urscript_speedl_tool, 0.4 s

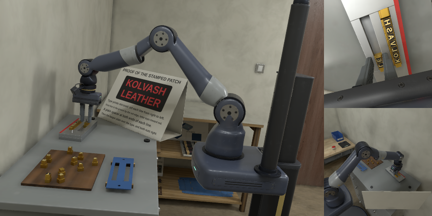R -288 376 1202, -1 100 0, -100 -1 9, 21. Base. Camera 1379, 3 23 97, 99 -11 0

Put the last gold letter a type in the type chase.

speedl(in_tool([0.169, -0.055, -0.037, 0.00, 0.00, 1.22]), a=5)
rq_move(206)
set_base([0.000, 0.000, 0.000])
